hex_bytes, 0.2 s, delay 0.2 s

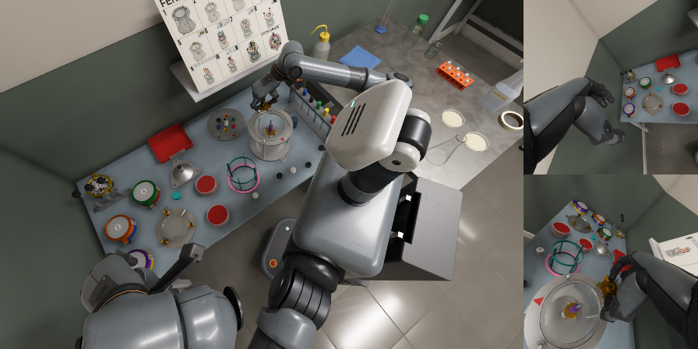R -6 770 631, -1 100 1, -95 -1 -31, 17, tips 17 22 108, 26 68 109, 6 44 71, -13 40 64. L -204 437 4, 0 100 0, 91 0 -41, 59, tips 17 -9 124, 27 -84 125, 6 -85 125, -16 -86 121. Base. Camera 1043, -2 92 40, 100 2 0

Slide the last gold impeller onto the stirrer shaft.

8018137F8800800800DC58008008008008008008008008008008008007FE8097FF800800800608800800800800800800800800800800800800800800804
